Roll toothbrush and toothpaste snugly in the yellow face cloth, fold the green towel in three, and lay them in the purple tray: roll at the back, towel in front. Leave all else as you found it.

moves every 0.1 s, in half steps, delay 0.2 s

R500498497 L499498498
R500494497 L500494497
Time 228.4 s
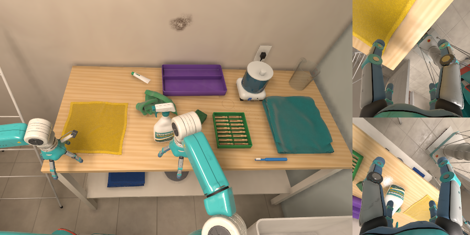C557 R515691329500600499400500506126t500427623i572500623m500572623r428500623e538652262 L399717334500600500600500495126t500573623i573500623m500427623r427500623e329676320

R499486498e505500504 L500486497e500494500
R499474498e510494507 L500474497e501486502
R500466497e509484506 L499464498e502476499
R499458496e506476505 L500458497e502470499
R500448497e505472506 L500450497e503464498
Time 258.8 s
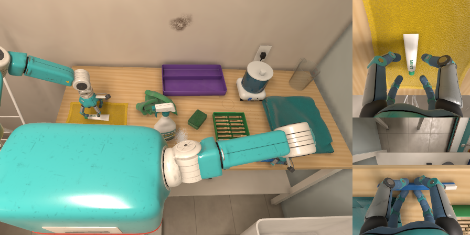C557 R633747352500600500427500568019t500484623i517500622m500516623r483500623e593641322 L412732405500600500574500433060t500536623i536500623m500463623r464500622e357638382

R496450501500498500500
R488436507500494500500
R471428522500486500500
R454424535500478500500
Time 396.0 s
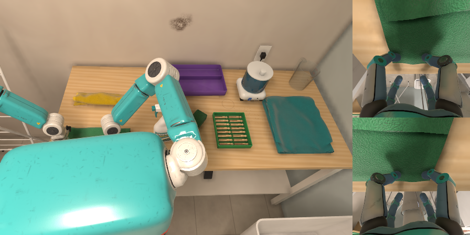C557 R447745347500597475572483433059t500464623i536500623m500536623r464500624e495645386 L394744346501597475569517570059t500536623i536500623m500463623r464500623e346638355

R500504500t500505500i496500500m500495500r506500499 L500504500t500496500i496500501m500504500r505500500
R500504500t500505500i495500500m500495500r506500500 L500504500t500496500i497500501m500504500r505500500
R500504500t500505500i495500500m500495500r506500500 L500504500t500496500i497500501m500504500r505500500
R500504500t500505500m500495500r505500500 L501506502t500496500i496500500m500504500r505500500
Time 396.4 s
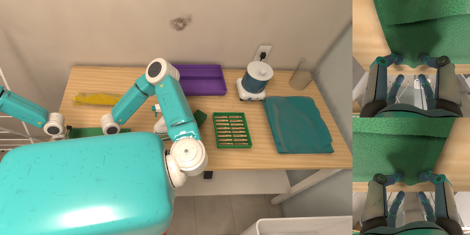C557 R446745348500597475572482433050t500467623i531500623m500531623r470500624e495646386 L394745347501597475569517570052t500533623i531500622m500468623r469500623e346638355

R498504501t500505500i496500501m500495500r506500500 L501506502t500496500i496500500m500504500r505500500
R500504503t500505500i496500501m500495500r506500500 L500504500t500496500m500504500r505500500
R500504503t500505500i496500500m500495500r505500500 L500504500t500497501i497500501m500504500r505500500
R501504502t500505500i495500500m500495500r506500500 L500506500t500497501m500504500r505500500
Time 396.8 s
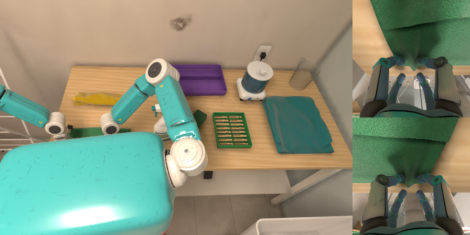C557 R446745349500597475572482433039t500472623i525500623m500525623r477500623e495646386 L395745348501597475569517570042t500528622i525500622m500473623r475500623e347639356

R501504502t500505500i495500500m500495500r506500500 L500506500t500497501i497500501m500504500r505500500
R501504502t500505500m500495500r506500500 L500506500t500496500i497500501m500504500r505500500
R501504502t500505500i496500501m500495500r506500500 L500506500t500496500i497500501m500504500r505500500
R501504502t500505500i496500501m500494500r506500500 L498506501t500496501i497500501m500504501r505500500
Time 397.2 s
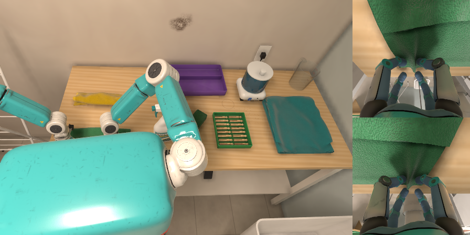C557 R445745350500597474572482433030t500477623i520500623m500520623r483500624e495647386 L396745348501597475569517570034t500524623i522500622m500477623r480500623e348639356

R500504503t500505500i495500500m500494500r506500499 L498506501i497500501m500504500r505500500e508506504
R500506503t500500499i494500500m500494500r507500499 L498506501t500496501i496500501m500505500r505500500e512502506
R500506503t500499500i494500500m500494500r507500500 L498506501t500502501i496500501m500506500r506500500e508508504
Rt500498500m500494499r507500500 L500508503t500503500i495500500m500505500r506500500e505510504
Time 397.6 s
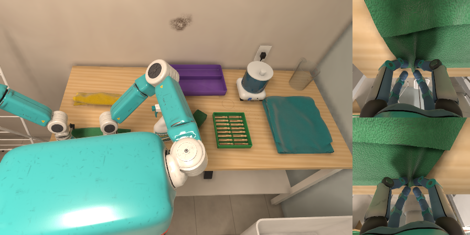C557 R444745350500597474572482433018t500482623i515500623m500513624r490500624e495647386 L397745349502597475569517570024t500519623i516500623m500482623r486500623e348639356

R500504503i494500500m500493500r508500501 Lt500503500i495500500m500506500r506500500
Ri499500499m500492500r508500499 L500508500i495500500m500506499r506500499
R501504502500500500500m500491501r508500498 L500506500i496500500m500506499r508500501
Rt500500501i496500498m500489498 Li501500500m500506499r508500501
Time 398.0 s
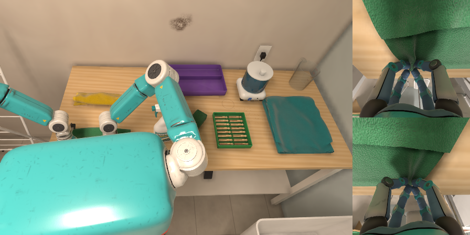C557 R444746351501597474572482433013t500482622i510500624m500509625r494500626e495648386 L397745350501597475569517570017t500518622i511500623m500487624r492500624e349639357

R501504502t500510496i482500490m500479485r522500487 L497504500i501500500m500507499
R501500502t500519489i470500478m500466468r537500472 L497502500m500507499r502500497
R501494502t500524483i466500469m500458456r547500458 L497496502m500509501r501500496
R500488503t500517488i468500471m500457459r544500460 L497490502m500510500
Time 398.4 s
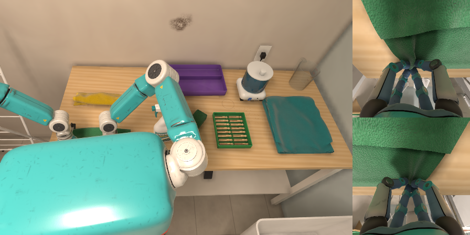C557 R443746351500597474573482434009t500484622i506500622m500506628r495500627e495648386 L398745350501597475569518570015t500519622i512500624m500490625r496500627e349639357

R500488503t500514490m500457460 Lt500490496i484500491m500518488r520500490
Rt500492506i501500502m500493499r504500498 Lt500480489i471500479m500531471r535500478
Rt500494506i498500503m500491498 Lt500475483i463500468m500539457r544500464
Rt500496504i497500503 Lt500482487m500539460r543500462
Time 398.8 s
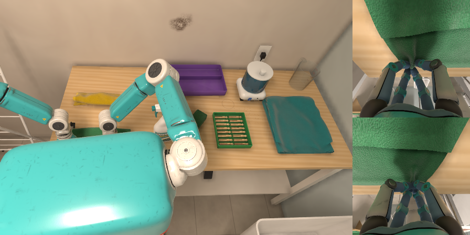C557 R443744352501597474572482433000t500493617i504500621m500507626r498500626e496647386 L397744351501597474569518570011t500518622i512500623m500493628r496500625e349638356

Rt500502501i493500501m500490496 Lt500485490m500538462r542500462
Rt500504500 Lr542500461
Rt500504500
Rt500505500m500492497r505500498
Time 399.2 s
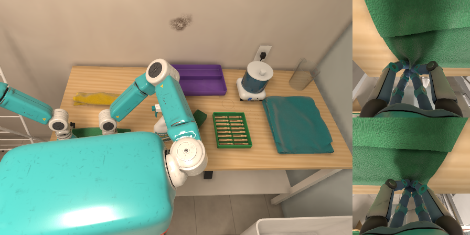C557 R443744352501597474572482433007t500488623i506500627m500508629r495500627e496647386 L397744351501597474569518570000t500507617i512500624m500494625r499500626e349638356

Rt500500499i497500498m500495497r501500498 Li462500467
R500496497t500491499i511500496m500511496r485500497
Rt500483499i523500497m500520496r477500497
R502492496t500479500i529500498m500523496r474500497
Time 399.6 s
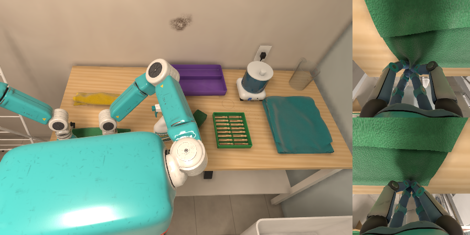C557 R443744352501597474572482433005t500491624i505500627m500509629r494500627e496647386 L397744351501597474569518570000t500507617i512500624m500494625r500500626e349638356

R501490494i521500498
R501490494i511500499r490500499
R502492493
R502492493m500502499
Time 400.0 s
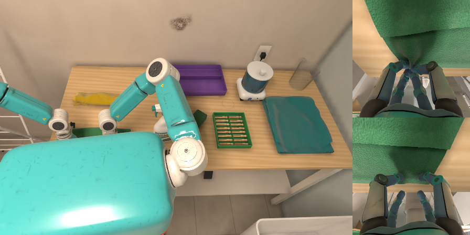C557 R444743351500597474572482433045t500470623i529500624m500528624r471500624e496646386 L397744351501597474569518570000t500507617i512500624m500494625r500500626e349638356

R501494494
R501496494
R501498494
R501498494
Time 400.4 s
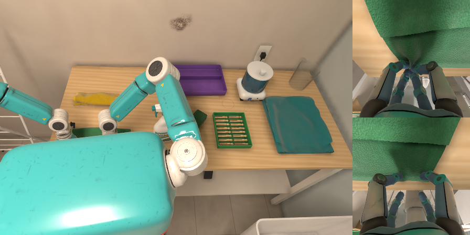C557 R444742350500597474572482433051t500468623i532500623m500533623r467500623e496645386 L397744351501597474569518570000t500507617i512500624m500494625r500500626e349638356

R501498494
R500498493
hold
R501496494
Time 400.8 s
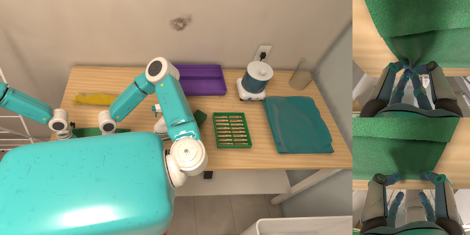C557 R444742349501597474572482433052t500468623i532500623m500533623r467500623e495645386 L397744351501597474569518570000t500507617i512500624m500494625r500500626e349638356

R501496494
hold
R500498497
hold
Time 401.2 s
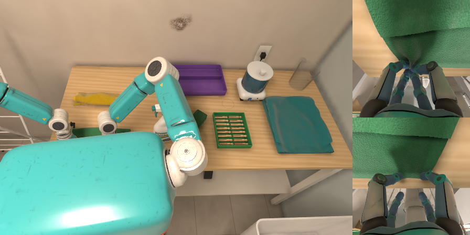C557 R444742348501597474572482433052t500468623i532500623m500533623r467500623e495644385 L397744351501597474569518570000t500507617i512500624m500494625r500500626e349638356

hold
R499498498
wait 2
R502506499
R502514499
R499516498
R499514498
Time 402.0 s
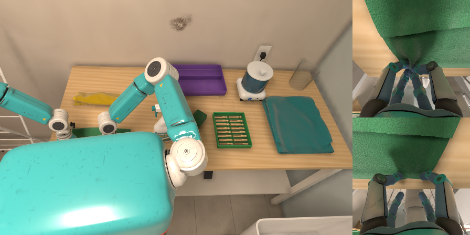C557 R444743348501597474572482433052t500468623i532500623m500533623r467500623e495645385 L397744351501597474569518570000t500507617i512500624m500494625r500500626e349638356

R500508497
R502504499
hold
Rt500499501
Rt500503501i497500501m500496501r505500500
R502504499t500504501i496500501r506500500
R502506499t500505500i496500500m500495500
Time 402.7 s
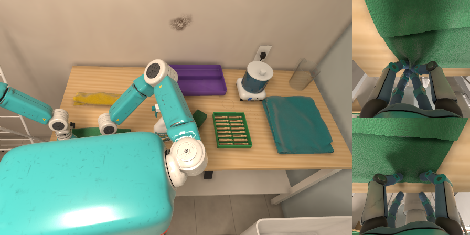C557 R444745348500597474572482433051t500468623i532500623m500533623r467500623e494647385 L397744351501597474569518570000t500507617i512500624m500494625r500500626e349638356

R503506500t500505500i495500500m500494500r506500500
R503506500t500505500i495500500m500494499r506500499
R503506500m500494500r506500500
R503506500t500504501i497500501m500494500r505500500
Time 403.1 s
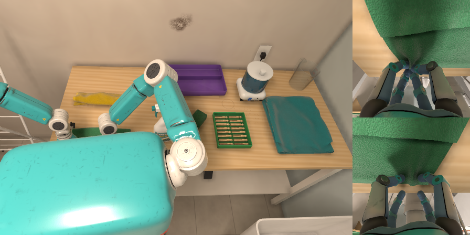C557 R443745349500597475572483433042t500473623i527500623m500529624r473500623e494647385 L397744351501597474569518570000t500507617i512500624m500494625r500500626e349638356

R503506500t500503501i497500501m500495500r505500500
R504506502t500504501i497500501m500494500r505500500
R504506502t500504501i496500501m500494500r505500500
R504506502t500504501i496500501m500494500r505500500
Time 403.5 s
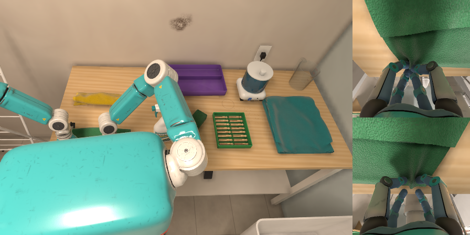C557 R443746349500597475573483433027t500480623i521500622m500521623r480500623e494647385 L397744351501597474569518570000t500507617i512500624m500494625r500500626e349638356

R504506502t500504501i496500501m500494500r506500500
R504506502t500505500i496500501m500494500r506500500
R504508502t500505500i495500500m500494500r506500500
R502508503t500501500i495500500m500494500r506500500
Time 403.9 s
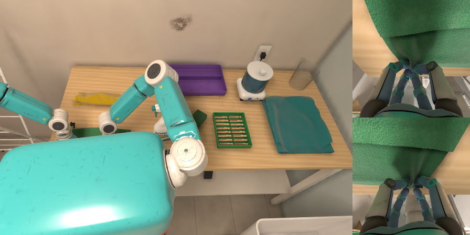C557 R443746350500597474573483433015t500486623i516500623m500515624r485500624e495648386 L397744351501597474569518570000t500507617i512500624m500494625r500500626e349638356

R502508503i499500500m500494500r507500499
R504508505m500493499r509500498
Rm500491501r511500500
R502508503m500490500r509500500
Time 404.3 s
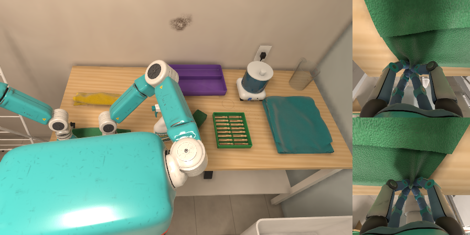C557 R443746351500597474573482434008t500488624i513500624m500509624r489500625e495648386 L397744350501597474569518570000t500507617i512500624m500494625r500500626e349638356

Rt500506497i492500496m500486494r514500492
Rt500517490i477500486m500474478r528500478
R503506500t500526482i467500474m500464463r538500463
R501502502t500527480i468500472m500463459r538500461
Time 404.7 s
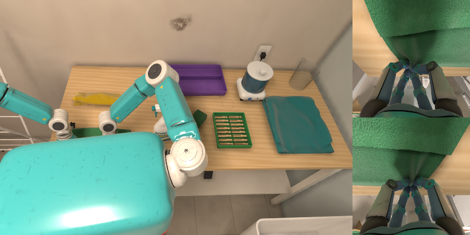C557 R443746351500597474573482434005t500487624i513500623m500506628r491500628e495648386 L397744351501597474569518570000t500507617i512500624m500494625r500500626e349638356

R502494503t500520485i472500476m500463462r537500464
R502488503m500464463
R501490502
hold
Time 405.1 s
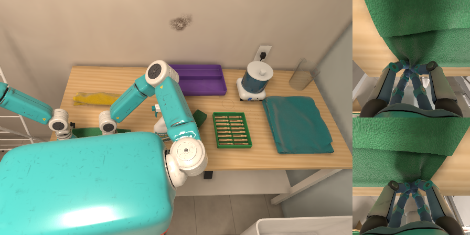C557 R443746352500597474572482433000t500496620i506500619m500503624r494500624e495648386 L397744351501597474569518570000t500507617i512500624m500494625r500500626e349638356

hold
R500496497t500518485i472500476m500464464r537500464
R502494496t500507493i484500487m500477479r524500479
R502492496t500484502i510500501m500505495r496500495
R504490495t500471504i530500504m500532499r470500499
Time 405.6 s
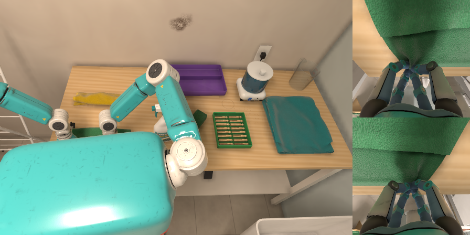C557 R443745352501597474572482433000t500496620i506500620m500503624r494500624e496647386 L397744351501597474569518570000t500507617i512500624m500494625r500500626e349638356

R504490495t500473504i531500504m500534500r468500500
R504490495t500480502
R502490493t500490500m500514500r487500500
R504490492i505500500
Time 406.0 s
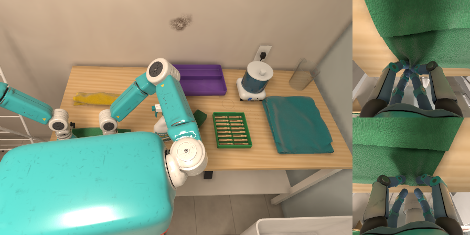C557 R444743351501597474572482433029t500475623i522500622m500518622r481500622e496646386 L397744351501597474569518570000t500507617i512500624m500494625r500500626e349638356

R504490492
R504490492502500499500
R503488490503500500500
R504490489
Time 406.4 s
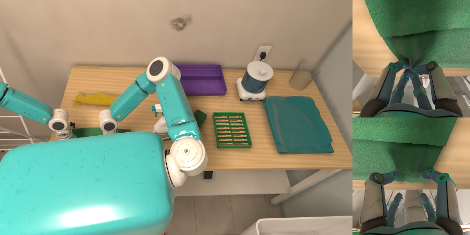C557 R445741350501597474572482433063t500461623i538500623m500538623r462500623e497644386 L397744351501597474569518570000t500507617i512500624m500494625r500500626e349638356

R506490491
R504490492502500499500
R503490490
R504490489503500500500
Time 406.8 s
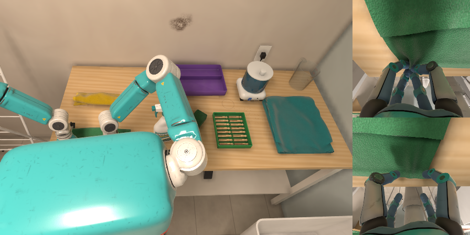C557 R446740348500597475572483433064t500461623i538500623m500538623r462500623e496642386 L397744351501597474569518570000t500507617i512500624m500494625r500500626e349638356

R503490490
R504490492
R502492493
R501494494
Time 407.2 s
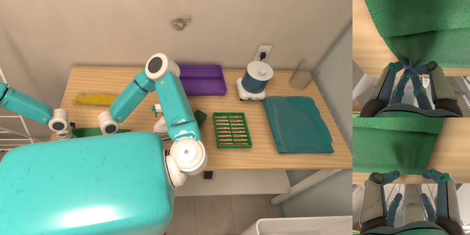C557 R446738347500597477572484433064t500461623i538500623m500538623r462500623e496640385 L397744351501597474569518570000t500507617i512500624m500494625r500500626e349638356

R502496496502500499500
hold
hold
hold
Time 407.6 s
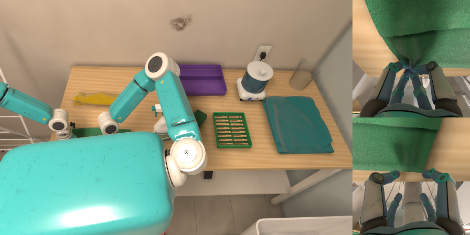C557 R447737346501597477572484433064t500461623i538500623m500538623r462500623e495639385 L397744351501597474569518570000t500507617i512500624m500494625r500500626e349638356

R494506499498500501500
R490518500496500501500
R488530501
R488536501496500501500
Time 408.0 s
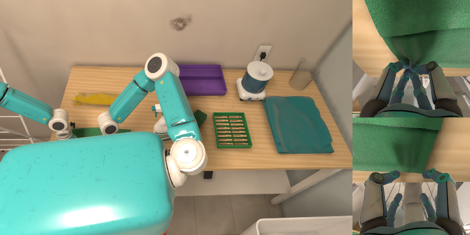C557 R446738346501597477572484433064t500461623i538500623m500538623r462500623e495640385 L397744351501597474569518570000t500507617i512500624m500494625r500500626e349638356

R490528500
R497518500
R500508500
hold
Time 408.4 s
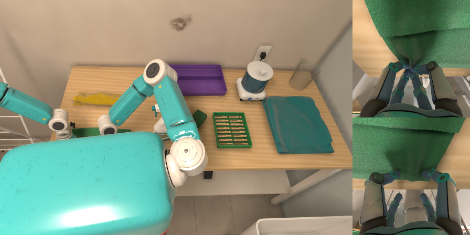C557 R444745346500597474572482433063t500462623i538500623m500538623r462500623e494647385 L397744351501597474569518570000t500507617i512500624m500494625r500500626e349638356

Ri501500501
hold
Rt500503501i497500501m500496500r504500500
R500506500t500504501i496500501m500495500r505500500
R500506500t500504500
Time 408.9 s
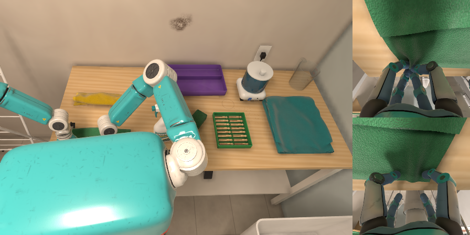C557 R444745346500597475572482433062t500462623i538500622m500538623r462500623e493647385 L397744351501597474569518570000t500507617i512500624m500494625r500500626e349638356

R502506499t500505500i496500501m500495500r505500500
R502506499t500505500i496500500m500495500r505500500
R500506500t500504500
R498506501t500504500i496500500m500495500r504500500
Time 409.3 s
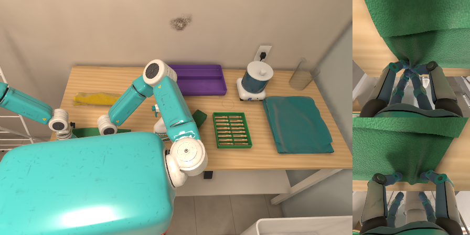C557 R443745347500597475572483433051t500468623i532500623m500532623r467500623e493647385 L397744351501597474569518570000t500507617i512500624m500494625r500500626e349638356

R498506501t500504500i497500501m500495500r505500500
R498506501i497500501
R500506500t500503501i498500501m500495500r505500500
R500506500t500503501i497500501m500495500r505500500
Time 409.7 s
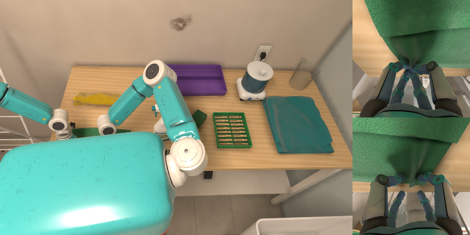C557 R443745348500597475572483433040t500473622i527500622m500527623r473500623e493648385 L397744351501597474569518570000t500507617i512500624m500494625r500500626e349638356

R498506501t500503501
R498506501t500504500i498500501m500495500r505500500
R500506500t500504500i498500501m500495500r505500500
R501508502t500503501i498500501m500495500r505500500
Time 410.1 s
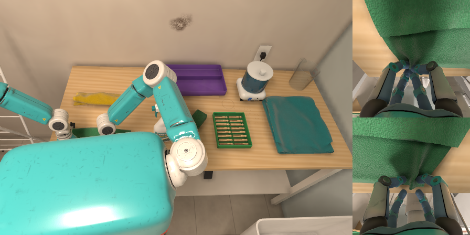C557 R442746348500597475572483433032t500477623i523500622m500523623r477500623e493648385 L397744351501597474569518570000t500507617i512500624m500494625r500500626e349638356

R498508501t500503501i498500501m500495500r505500500
R498506501t500503501i498500501m500495500r505500500
R500508503t500503501i498500502m500495500r505500500
Rt500503501m500494500r505500500
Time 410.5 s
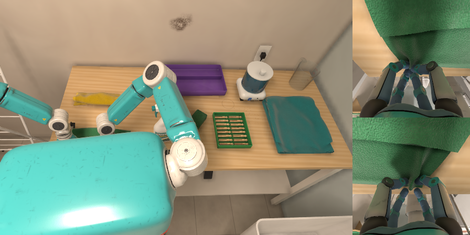C557 R441746349500597475572483433021t500483622i518500622m500517623r482500623e493649385 L397744351501597474569518570000t500507617i512500624m500494625r500500626e349638356

R500508500t500503501i498500502m500494500r505500500
R498508501t500504501i497500501m500493499r506500500
R500510503t500504500i497500501m500492499r506500499
Rt500499500i501500501m500493499r507500499
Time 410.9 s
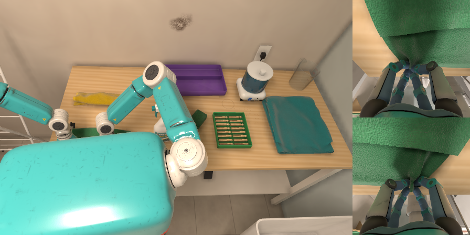C557 R440746350500597475572483433011t500488623i515500622m500512624r487500624e493649385 L397744351501597474569518570000t500507617i512500624m500494625r500500626e349638356

R500510500m500493499r507500499
Rm500491501r508500499
R501510502m500497498r510500500
Rr510500499
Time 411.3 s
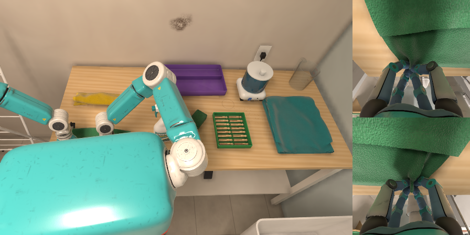C557 R440746350500597474572482433007t500488623i514500623m500509625r491500625e493649385 L397744350501597474569518570000t500507617i512500624m500494625r500500626e349638356

Rt500505498i493500497m500484492r514500492
R503512500t500515491i478500487m500468481r526500478
R503512500t500523484i468500476m500458467r536500463
Rt500524482i467500473m500458462r538500460
